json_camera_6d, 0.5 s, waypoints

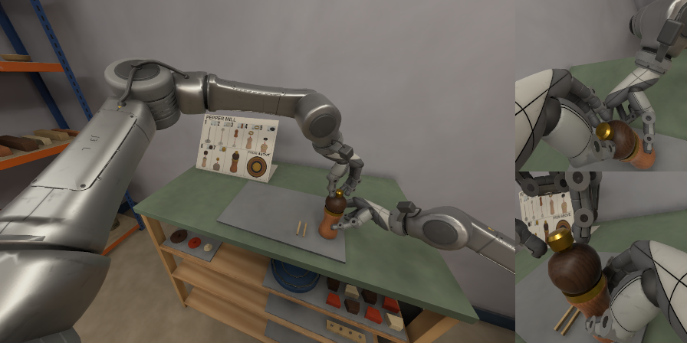R 231 147 529, -80 46 38, 13 -50 86, 37, tips 14 24 134, 26 76 135, 8 77 135, -11 46 60. L 226 54 475, 0 87 50, -92 19 -34, 27, tips 15 -29 134, 26 -73 136, 7 -72 135, -11 -43 68. Base. Head 17 30. Camera 462, 0 -87 -50
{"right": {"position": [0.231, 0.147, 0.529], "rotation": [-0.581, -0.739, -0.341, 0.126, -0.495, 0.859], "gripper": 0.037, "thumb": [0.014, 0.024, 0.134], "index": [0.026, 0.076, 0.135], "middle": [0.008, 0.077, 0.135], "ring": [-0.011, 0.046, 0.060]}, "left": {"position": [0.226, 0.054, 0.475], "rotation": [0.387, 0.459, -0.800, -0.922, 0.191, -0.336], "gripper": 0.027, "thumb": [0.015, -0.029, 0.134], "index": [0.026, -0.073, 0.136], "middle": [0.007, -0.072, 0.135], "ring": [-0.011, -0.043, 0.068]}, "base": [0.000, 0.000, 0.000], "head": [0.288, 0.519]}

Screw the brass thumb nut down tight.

{"right": {"position": [0.230, 0.151, 0.531], "rotation": [-0.583, -0.738, -0.341, 0.125, -0.495, 0.860], "gripper": 0.022, "thumb": [0.014, 0.057, 0.124], "index": [0.024, 0.059, 0.130], "middle": [0.006, 0.060, 0.129], "ring": [-0.011, 0.046, 0.060]}, "left": {"position": [0.226, 0.054, 0.476], "rotation": [0.675, 0.366, -0.641, -0.738, 0.333, -0.587], "gripper": 0.029, "thumb": [0.015, -0.028, 0.134], "index": [0.026, -0.073, 0.136], "middle": [0.007, -0.073, 0.135], "ring": [-0.011, -0.044, 0.071]}, "base": [0.000, 0.000, 0.000], "head": [0.288, 0.519]}
